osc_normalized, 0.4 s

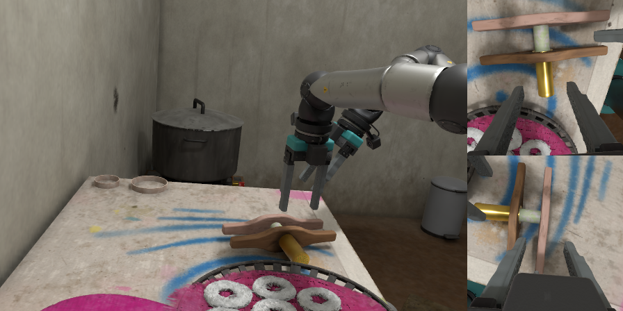R 377 -250 135, 50 7 -87, 25 -96 7, 50. L 422 -141 126, 2 -6 -100, -96 -26 0, 56. Camera 618 660 455, -7 -96 -29, -99 5 9

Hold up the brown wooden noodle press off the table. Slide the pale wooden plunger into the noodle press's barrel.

done
